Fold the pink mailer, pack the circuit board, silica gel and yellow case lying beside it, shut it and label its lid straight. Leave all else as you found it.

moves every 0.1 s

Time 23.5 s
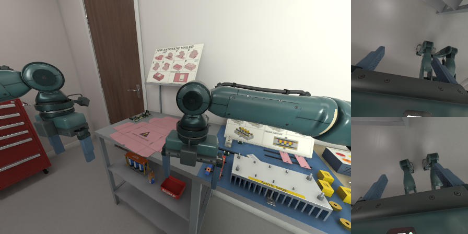C522 R509569306500600500596500473110e581524285 L427559319499600500596501473110e377524267 E516521

hold
hold
B501502499
B501505499
B502508498
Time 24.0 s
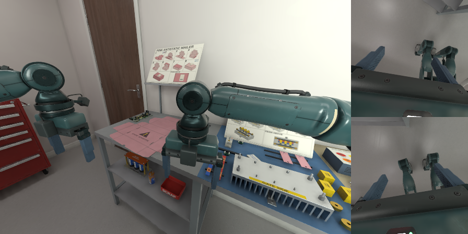C522 R509569306500600500596500473110e581524285 L427559319499600500596501473110e377524267 E516521

B503510498
B503512497
B504514497
B504517496
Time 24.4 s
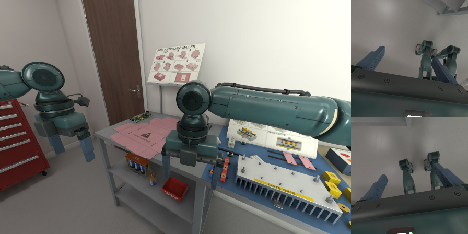C521 R509569306500600500596500473110e581524285 L427559319499600500596501473110e376524267 E516521

B505519496
B506521495
B506523495
B507525494
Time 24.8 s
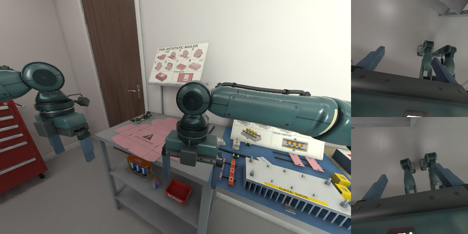C522 R509569306500600500596500473110e582524284 L427559319499600500596501473110e378523266 E516521

B507527494
B508529493
B508531493
B509532493
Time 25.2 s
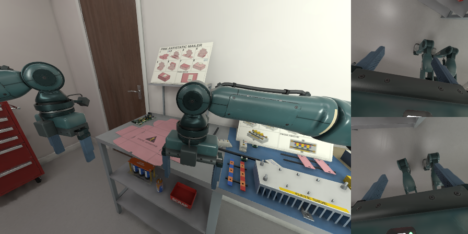C522 R509569306500600500596500473110e582524284 L427559319499600500596501473110e378523266 E516521

B509533492
B509535492
B510536492
B510537491
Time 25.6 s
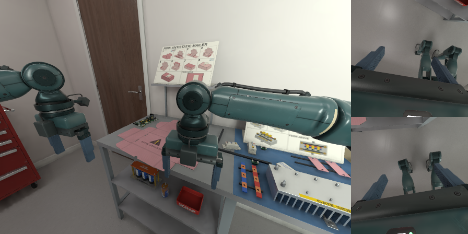C521 R509569306500600500596500473110e582524284 L427559319499600500596501473110e378524265 E516521

B510538491
B510539491
B511539491
B511540490
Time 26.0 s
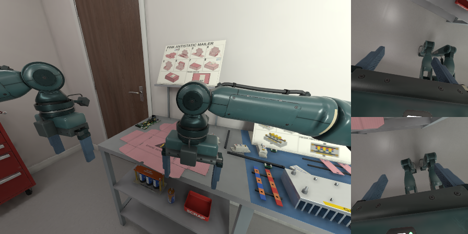C521 R509569306500600500596500473110e582524284 L427559319499600500596501473110e378524265 E516521

B511541490
B511541491
B511541491
B511540491
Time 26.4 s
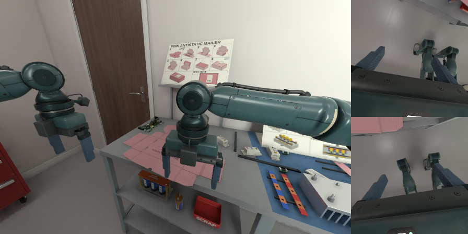C522 R509569306500600500596500473110e582524284 L427559319499600500596501473110e378523265 E516521

B511540490
B512541490
B511541491
B511539491
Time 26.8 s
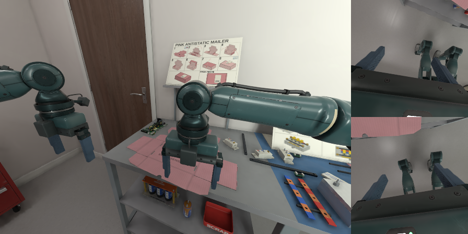C522 R509569306500600500596500473110e582524284 L427559319499600500596501473110e378523265 E516521

B510538491
B510537491
B510537492
B510536492
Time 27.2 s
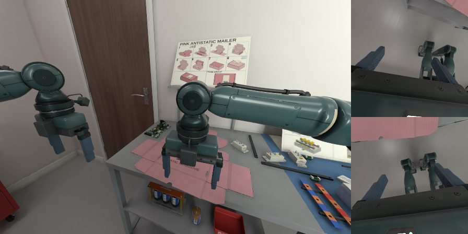C521 R509569306500600500596500473110e582524284 L427559319499600500596501473110e378524265 E516521

B509534492
B509533492
B508531493
B508529493
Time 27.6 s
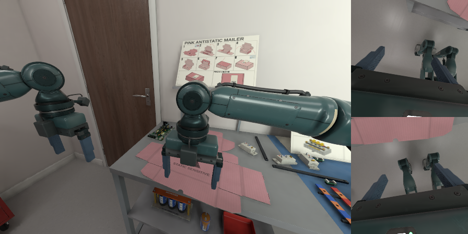C522 R509569306500600500596500473110e582524284 L427559319499600500596501473110e378523266 E516521

B508528494
B507526494
B506524494
B506522495
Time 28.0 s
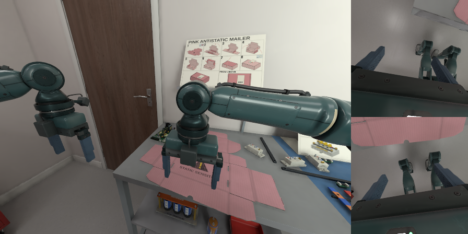C521 R509569306500600500596500473110e582524284 L427559319499600500596501473110e378524266 E516521

B506520496
B505518496
B504516496
B503514497
